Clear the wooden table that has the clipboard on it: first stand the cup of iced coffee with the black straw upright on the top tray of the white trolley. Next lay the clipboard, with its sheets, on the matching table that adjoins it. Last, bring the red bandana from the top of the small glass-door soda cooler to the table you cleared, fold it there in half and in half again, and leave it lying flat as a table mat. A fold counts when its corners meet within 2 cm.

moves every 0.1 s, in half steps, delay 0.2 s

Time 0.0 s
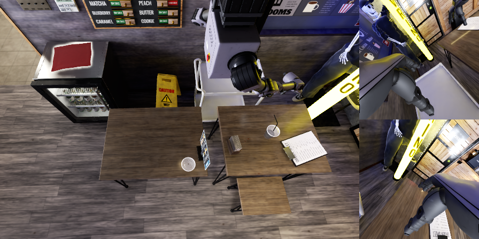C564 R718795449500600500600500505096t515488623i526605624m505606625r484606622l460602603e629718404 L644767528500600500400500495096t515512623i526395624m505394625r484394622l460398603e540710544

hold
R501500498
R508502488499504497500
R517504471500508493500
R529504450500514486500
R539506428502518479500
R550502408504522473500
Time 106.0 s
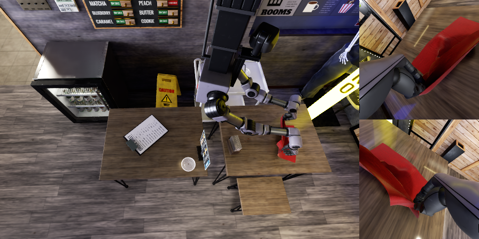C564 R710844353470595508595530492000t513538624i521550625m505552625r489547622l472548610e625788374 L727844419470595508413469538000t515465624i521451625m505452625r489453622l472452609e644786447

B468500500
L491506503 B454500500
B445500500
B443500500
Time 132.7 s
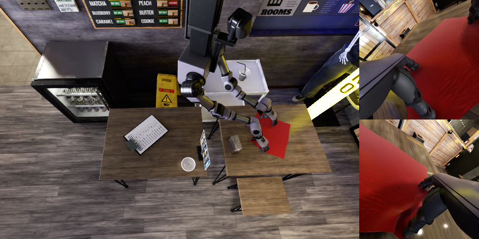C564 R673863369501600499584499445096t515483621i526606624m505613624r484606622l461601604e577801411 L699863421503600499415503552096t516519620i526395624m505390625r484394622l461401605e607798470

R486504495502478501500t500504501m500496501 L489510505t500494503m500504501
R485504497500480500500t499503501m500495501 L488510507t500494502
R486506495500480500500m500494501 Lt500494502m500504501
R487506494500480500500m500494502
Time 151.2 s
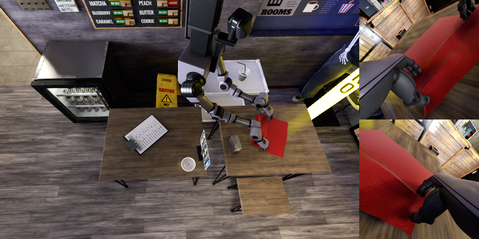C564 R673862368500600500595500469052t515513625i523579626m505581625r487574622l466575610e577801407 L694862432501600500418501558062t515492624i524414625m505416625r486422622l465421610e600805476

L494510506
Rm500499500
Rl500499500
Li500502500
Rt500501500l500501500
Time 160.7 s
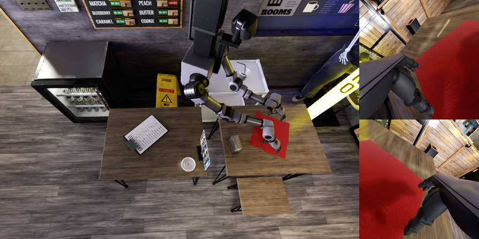C564 R687850363496600501594504467096t516489623i526605624m505606625r484606622l460602603e593792401 L710849426496600502408495539096t515511623i526395624m505394625r484394622l460398603e617795468

R499516497499506494500t499512501i499491501m500490500r501491500l502493504 L503518499498500496500t500487501i499511500m500510500r501509499l502507504
R498520499t500511500i499491500m500490500r501490500l502492504 L504520501499500494500t500489500i499510500m500511500r501510499l502508504
R501520498498504496500t500505500i499490500m500490500r501490500l502491503 L504520501t500495500i499506500m500510500r501510500l502508503
R501520498t500505500i499490500m500490500r501490500l502491502 L501520498t500496500i499505500m500506500r501506500l502509502
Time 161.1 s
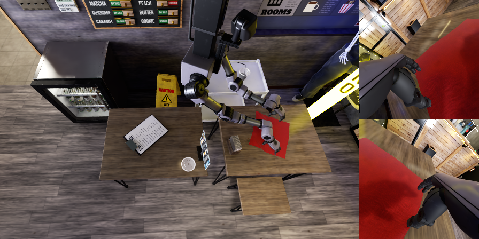C564 R687853362499600501593501464076t515504625i525595626m505595625r485595622l462594607e592793401 L711853425499600501408499539073t515496625i524410625m505405625r485405621l462406607e617796468

R500520500t500507500i500499500m500499500r500495500l501498501 L501520498t500492500i500505500m500501500r501506500
R500518500t501516499i500497500m500499500r500497500l500501499 L503518499498502499500t500499500i500502500m500501500r500501500l500499500
R501518498t500500499i500499500m500497500 L502518501t500501500m500504500r500503500l500498499
R500520500t500502500i500497500m500497500r500498500l500501499 L499520502t500502500m500505500
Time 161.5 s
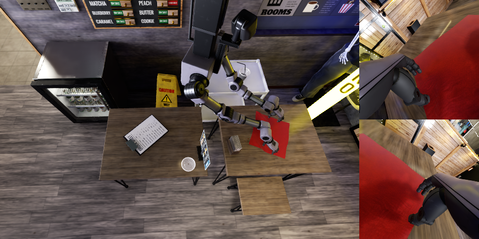C564 R688857362500600500593500463060t515513624i524588626m505589625r486587622l464585610e592793401 L712857425500600500408500539061t515489624i524416625m505410625r486413621l464417611e618795468

R500520500t499492501m500497500 L499520502
R500516500 L500516500r500501500
R501512498t500496500 L503512499
L501506498
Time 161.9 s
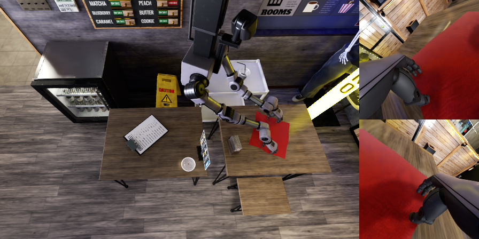C564 R688861362500600500593500463060t515510625i524585626m505585625r486585622l465582611e593792400 L712861425500600500408500540061t515491624i524415625m505415625r486414621l464415610e618795469

L500502500
hold
hold
hold
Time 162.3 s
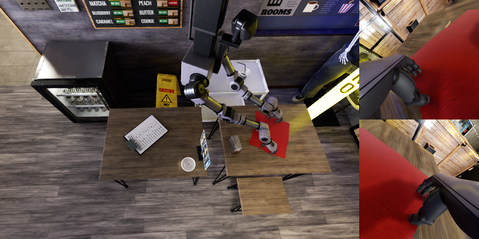C564 R688861362500600500593500463061t515509625i524585626m505585625r486585622l465582611e593791399 L712862425500600500408500540061t515491624i524415625m505415625r486415622l464415610e619795469

hold
R500502500 L500502500
R499506502 L500504500
R500508500 L500506500
R500508500 L500508500
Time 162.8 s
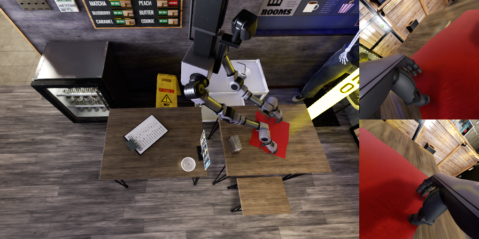C564 R688862362500600500593500463061t515509625i524585626m505585625r486585622l465582611e593791399 L712862425500600500408500539061t515491624i524415625m505415625r486415622l464415610e619795469

R500508500 L500510500
R497510501m500501500 L499512502
L496510502m500498501
R494510501502500501500t500502500m500502501
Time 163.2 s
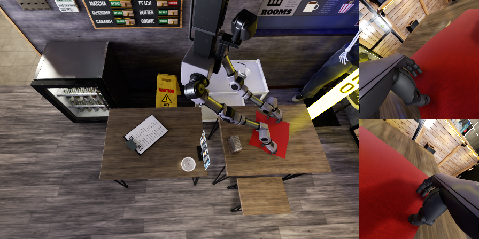C564 R688862362500600499593500463061t515508624i524584626m505583625r486585622l465582611e594790399 L712862425500600500408500539061t515492624i524416625m505417625r486415622l464415610e620794469

Lt500498500m500497501
Rm500502501 Lt500497500
Rt500503500i500501499m500503501 Lm500496501
Li500499500
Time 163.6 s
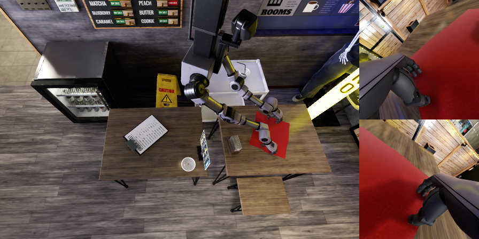C564 R688862362500600500593500463061t515507624i524584626m505584625r486585622l465582611e594791399 L712862425500600500408501539061t515492624i524416625m505417625r486415622l464415610e619794469

Lt500497500
Rt500503500i500498500m500499500r500498500l499504498 Li500502500m500501501r500502500l500501500
Rt500506500i499494500m500495500r500495500l500502498 Lt500494500i500505500m500504501r500505500l501504500
Lm500505500
Ri500495500r500495500 L493508503t500495500i500505500m500505500r500505500l501503500
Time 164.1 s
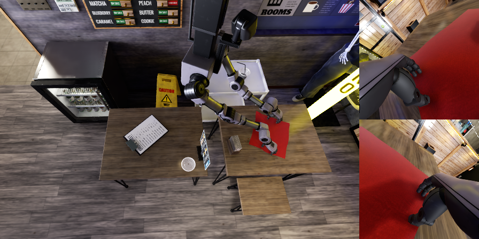C564 R688862362500600500593500463061t515508624i524584625m505583625r486584622l465583611e594791399 L713862425501600500408501539060t515492624i524417625m505417625r486416622l464416610e619794469

R493508503t500505500i500495500m500495500r500495500l501497500 Lt500495500i500505500m500505500r500505500l501503500
R493510503t500505500r500495500l501494500 L493510503i500505500m500504500r500505500
Rt500505500i500496500m500496500r500495500 Lt500495500i500505500m500504500r500505500l501503500
Rt501505500i500496500m500496500r501494500l501496500 Li500505500m500504500r500505500l501503500
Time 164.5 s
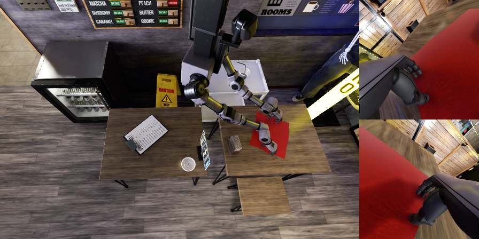C564 R688862362500600500593500463051t514511624i523576625m505578625r487577622l465582609e594790399 L713862425500600500408501539050t514487624i523422625m505422625r486422622l465421610e619794469

Rt501505500m500496500r501494500l501495500 Lt501495500i500505500m500504500r500505500
Rt501506500i500496500m500496500r501494500l501495500 L493512503t501495500i500505500m500504500r500505500l501503500
Rm500496500r501494500l501495500 Lt501495500i500505500m500504500r500505500
Rt501506500i500497500m500496500r501494500l501495500 Lt501495500i500505500m500504501r500505500l501503500
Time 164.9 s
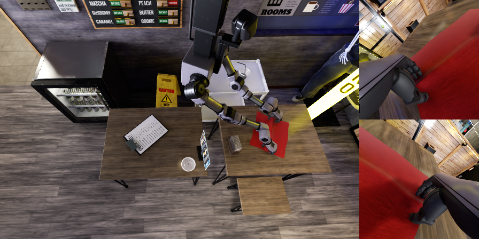C564 R688863362500600500593500463046t514512624i523572625m505574625r487570622l466575609e594790399 L713862425500600500408501539042t514484624i523427625m505427625r487429622l466424610e620794469

Rt500506500i500497501m500496501r501494500l501495500 L492510504t501495500i500505500m500504501r500505500l501503500
R494508501t500507500i500497501m500496501r501494500l501495500 Lt500494500i500505500m500505500r500505500
Rt500507500i500496500m500496500r501494499l501495500 Lt500495500i499505500m500505500r500505500l501504500
Rt500506500i499494500m500495500r501494499l501495500 L492512504t500494500i499506500m500505500r500505500l501504500
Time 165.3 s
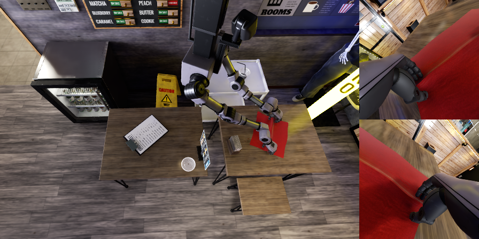C564 R689862362500600500593500463038t515516624i522569625m505570625r488562622l467568609e594790399 L713862425500600500408501539034t515480624i522432625m505432625r488435622l467428610e620794469

R492510502t501506500i499494500m500495500r501494500l501495500 Lt500494500i499506500m500505500r500505500l501505500
Rt501506500i499494500m500495500l501495500 Lt500494500i499506500m500505500r500505500l501506499
Rt500507500i499493500m500495500r500495500l501495500 Lt501494500i499507500m500505500r500505500l501506499
R492512502t500507500i499493500m500495500r501494500l501495500 Lt501494500i499507499m500505500r500505500l501506500
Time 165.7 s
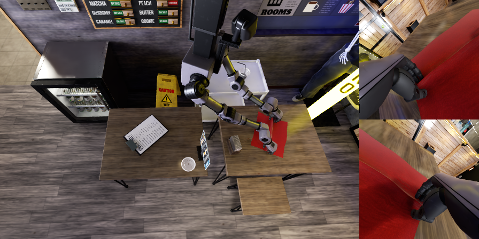C564 R689862362500600500593500463026t515522625i522563626m505564625r489555622l469562609e594790399 L713862425501600499408501540022t514475625i522438626m505438625r488441622l468433610e620794469

Rt500507500i499493500m500495500r501494500l501495500 Lt500494500i499508499m500505500r500505500
Rt501508500i499493499m500495500l501495500 Lt500494500i499507499m500505500r500505500l501504500
R492510502t501508500i499492499m500495500l501495500 Lt500493500i499506500m500505500r500505500l501505500
Rt500504500i499493499m500495500l501494500 Lt500493500i500505500m500505500r500505500l501505500
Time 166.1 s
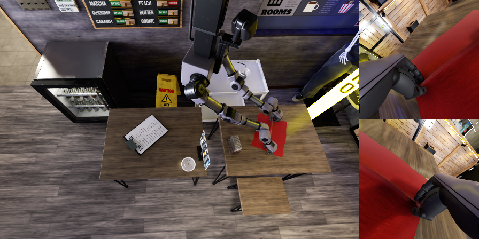C564 R689862362500600500593500463014t515528625i521555626m505558625r489548622l470556609e594790399 L713862425500600499408501539009t515469625i521446626m505444625r489448622l469440609e620794469

Rt500502499m500494500l501495500 L493512503t500498499i500505499m500506500l501505500
R493510503m500494500 L493510503m500506500l501506500
R493508503m500494499 Lt501487497i500505498m500501499l501507500
Rt501516496i500495498m500498498 Lt502476493i499509496m500503497
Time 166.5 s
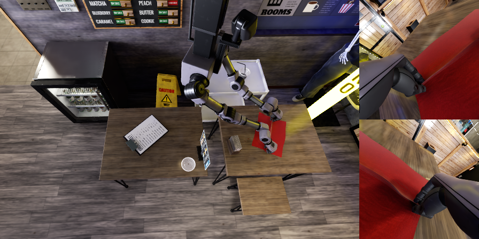C564 R689862362500600500593500463006t515529625i521549625m505551626r489547622l471549610e594790399 L713862425500600500408500539003t515468625i521450625m505450626r489453622l470446609e620794469

Rt503527492i499490496m500497497 Lt504467487i499515493m500505496
R494510501t504532487i499485493m500495496 L493510503t504467486i499517493
Rt504529488m500493496
Rm500492496 L493512503m500508496
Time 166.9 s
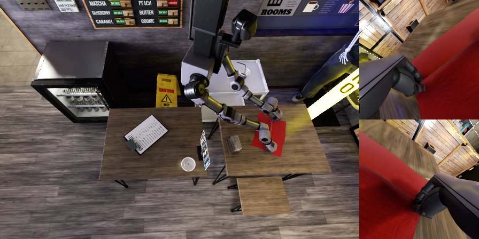C564 R688862362500600500593500463000t514535624i521550625m505551625r489547622l472548610e594790399 L713862425500600500408500539000t514464625i521449626m505449626r489453622l472452610e620794469

Li499517492
Rt504528488
R493512503i499483492
L493510503
R493510503
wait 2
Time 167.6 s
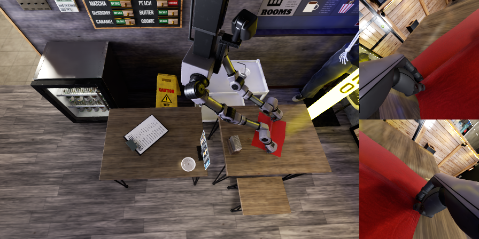C564 R689862362500600500593500463000t514536624i521550625m505551625r489548622l472548610e594790399 L713862425500600500408500540000t514464625i521449626m505449626r489453622l472452609e620794469

hold
L493512503
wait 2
R493488500 L492490504
R493468500 L494470506
R496452499 L498454503
R499452497t504528488 L503452502
R501468498 L502468501
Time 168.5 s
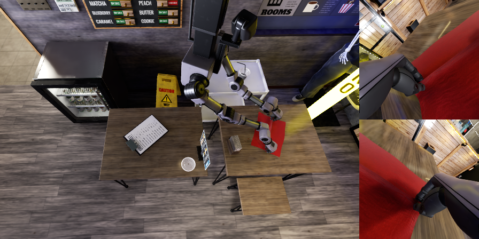C564 R687859362500600500593500463000t514536624i521550625m505551626r489548622l472548610e592793400 L712859425500600500408500539000t514463625i521449626m505448626r489453622l472452609e618796469

R498488499m500491495 L499488502
hold
hold
R498482499 L503482499502500501500
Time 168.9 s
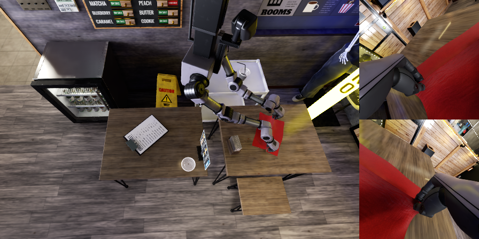C564 R687853362500600500593500463000t514536624i521550625m505551626r489547622l472548610e591793401 L712853426500600500408500539000t514463625i521449626m505448626r489453622l472452609e617796469

R497464501501500503500 L503464499502502504500
R493442503503500507500 L503442499504504505500
R492428504503498509500 L503428499503504507500
R487420505505498511500 L499420502505504511500
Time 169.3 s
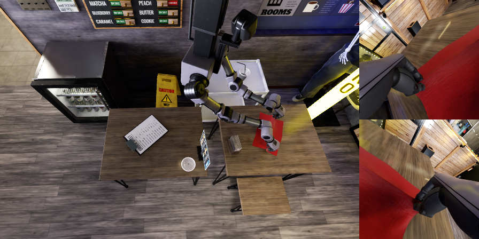C564 R687848362499600501593502463000t514536624i521550626m505551626r489547622l472548610e591794402 L712848426498600501408498540000t514463625i521449626m505448626r489453622l472452609e617795468

R480422508506500516500 L488422507508504517500
R468428512509500526500 L472428513511502527500
R457440517514500533500 L460438516514500533500
R444464522516500533500 L445464523514500533500
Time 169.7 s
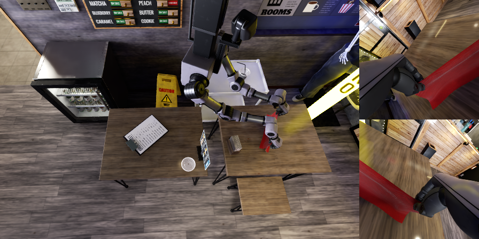C564 R683833364489599504592511463000t514536624i521550626m505551626r489547622l472548610e594791403 L710833427489599505410488542000t514463625i521449626m505448626r489453622l472452609e621791465

R436486527516500530500 L438486528510500531500
R439504526512498525500 L438504528508500527500
R452510521509498518500 L451510522505500521500
R474508509505500511500 L476506510
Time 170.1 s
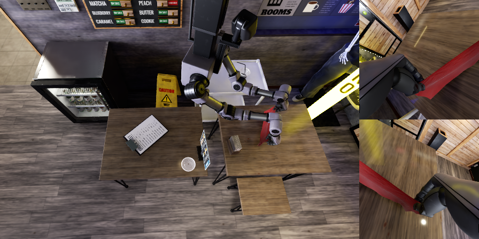C564 R671826369469594514588534466000t514537624i521550626m505551626r489547622l472548610e594791403 L698826432468594513415466540000t514463625i521449626m505448626r489453622l472452609e620791465

L492502504502502504500
R497502501502500501500
R500500500
hold
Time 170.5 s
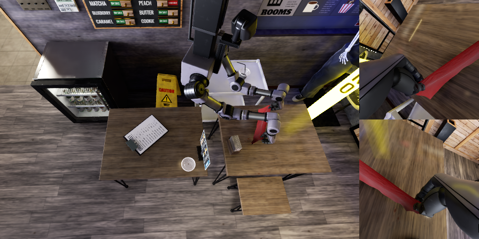C564 R666828371464592517586540467000t514537624i521550626m505552626r489547622l472548610e593792404 L693827434462591515418460540000t514463625i521449626m505448626r489453622l472452609e619792465

hold
hold
hold
hold
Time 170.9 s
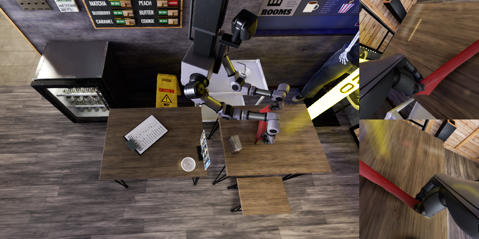C564 R666827371464592518586540468000t514537624i521550626m505552626r489547622l472548610e593792404 L693827434462591515418459540000t514463625i521449626m505448626r489453622l472452609e619792465

hold
hold
hold
hold
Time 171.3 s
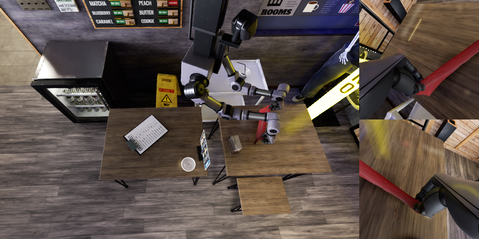C564 R666827371464592518586540468000t514537624i521550626m505552626r489547622l472548610e593792404 L693827434462591515418459540000t514463625i521449626m505448626r489453622l472452609e619792465

hold
hold
hold
hold
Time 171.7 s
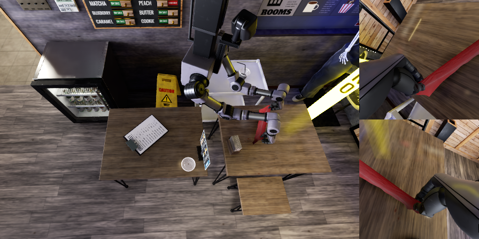C564 R666827371464592518586540468000t514537624i521550626m505552626r489547622l472548610e593792404 L693827434462591515418460540000t514463625i521449626m505448626r489453622l472452609e619792465

hold
hold
hold
hold
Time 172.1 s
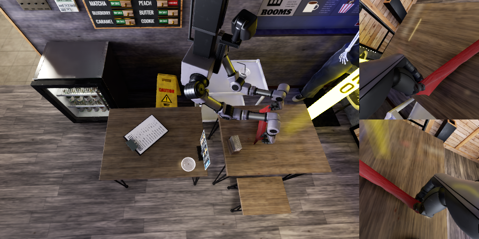C564 R666827371464592518586540468000t514537624i521550626m505552626r489547622l472548610e593792404 L693827434462591515418460540000t514463625i521449626m505448626r489453622l472452609e619792465

hold
hold
hold
hold
